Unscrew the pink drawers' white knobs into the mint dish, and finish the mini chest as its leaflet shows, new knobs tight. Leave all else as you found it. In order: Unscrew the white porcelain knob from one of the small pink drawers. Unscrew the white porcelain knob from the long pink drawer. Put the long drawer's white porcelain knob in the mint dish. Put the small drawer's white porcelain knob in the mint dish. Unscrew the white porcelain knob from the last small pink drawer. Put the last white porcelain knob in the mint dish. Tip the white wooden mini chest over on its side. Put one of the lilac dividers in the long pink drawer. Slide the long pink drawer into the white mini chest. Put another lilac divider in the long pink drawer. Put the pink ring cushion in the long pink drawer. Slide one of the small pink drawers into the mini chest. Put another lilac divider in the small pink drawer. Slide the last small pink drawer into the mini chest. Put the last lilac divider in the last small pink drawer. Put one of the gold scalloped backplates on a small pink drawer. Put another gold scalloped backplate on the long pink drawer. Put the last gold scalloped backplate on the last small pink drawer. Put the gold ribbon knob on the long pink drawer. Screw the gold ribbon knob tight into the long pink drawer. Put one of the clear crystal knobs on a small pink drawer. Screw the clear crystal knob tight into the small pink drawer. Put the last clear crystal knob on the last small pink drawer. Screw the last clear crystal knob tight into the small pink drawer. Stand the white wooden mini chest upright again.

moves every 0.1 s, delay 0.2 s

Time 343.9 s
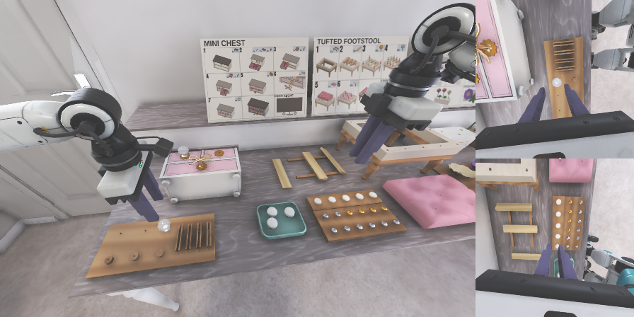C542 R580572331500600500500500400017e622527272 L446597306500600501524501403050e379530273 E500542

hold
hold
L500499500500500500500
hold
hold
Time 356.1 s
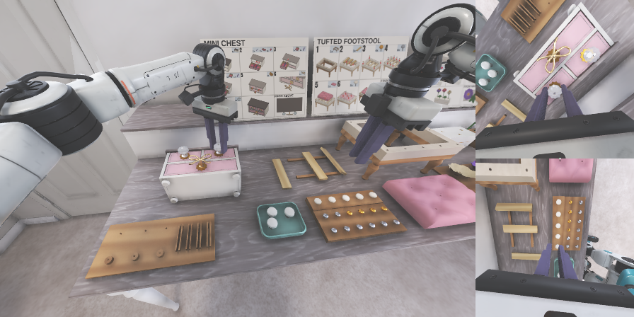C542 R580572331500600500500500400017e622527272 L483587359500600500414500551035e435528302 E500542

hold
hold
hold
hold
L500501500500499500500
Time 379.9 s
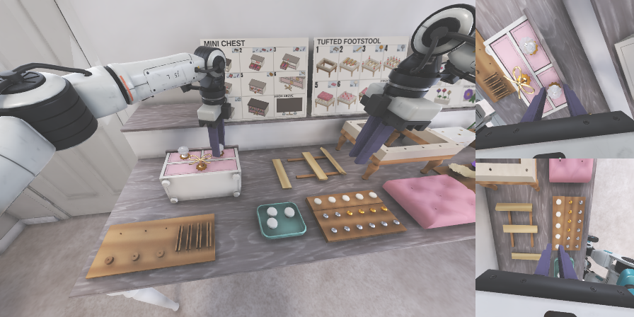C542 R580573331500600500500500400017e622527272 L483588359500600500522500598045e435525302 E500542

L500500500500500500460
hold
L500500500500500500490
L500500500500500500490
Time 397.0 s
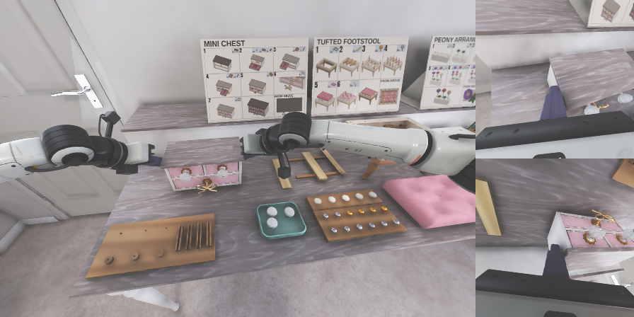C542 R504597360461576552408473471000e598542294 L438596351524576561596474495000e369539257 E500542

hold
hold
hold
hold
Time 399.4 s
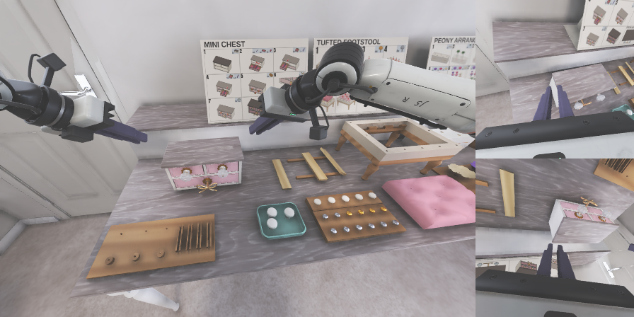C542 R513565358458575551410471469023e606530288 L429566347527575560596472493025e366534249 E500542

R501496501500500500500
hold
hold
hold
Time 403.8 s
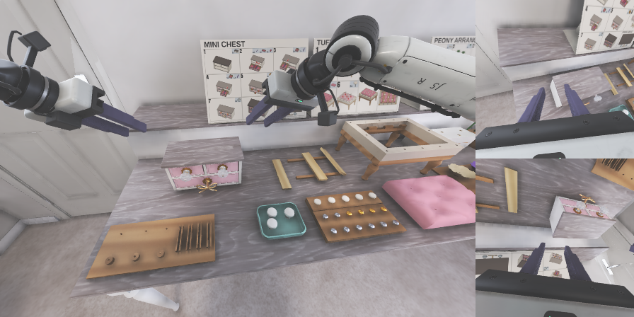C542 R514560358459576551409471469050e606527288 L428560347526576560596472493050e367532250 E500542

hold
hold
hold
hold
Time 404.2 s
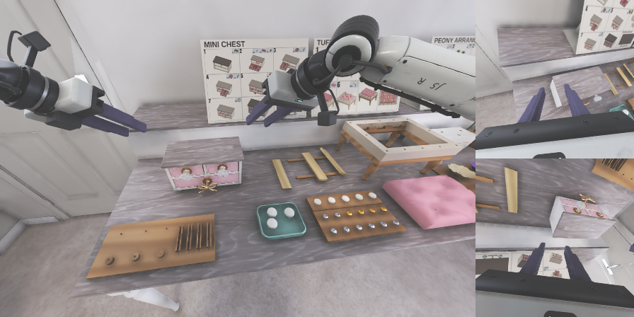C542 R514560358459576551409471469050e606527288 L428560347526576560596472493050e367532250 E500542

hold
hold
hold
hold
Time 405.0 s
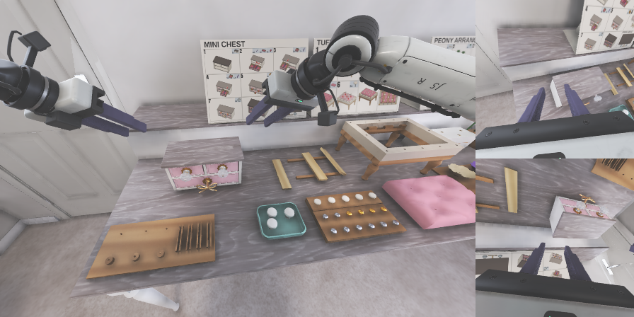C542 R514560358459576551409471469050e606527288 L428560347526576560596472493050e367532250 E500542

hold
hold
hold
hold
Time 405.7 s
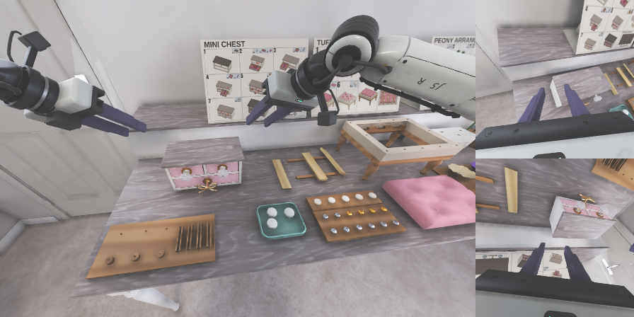C542 R514560358459576551409471469050e606527288 L428560347526576560596472493050e367532250 E500542

done
